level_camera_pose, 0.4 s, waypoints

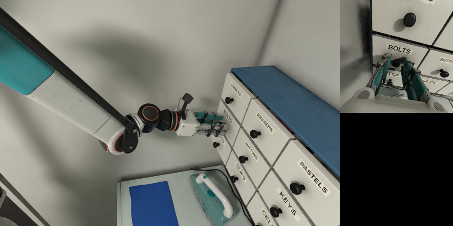R 184 439 478, 94 26 20, 21 0 -98, 36. Camera 1798, 2 63 77, 100 -4 0
R546610370594526520521500402036

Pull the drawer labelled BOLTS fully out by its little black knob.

R546610370594526520521500402000
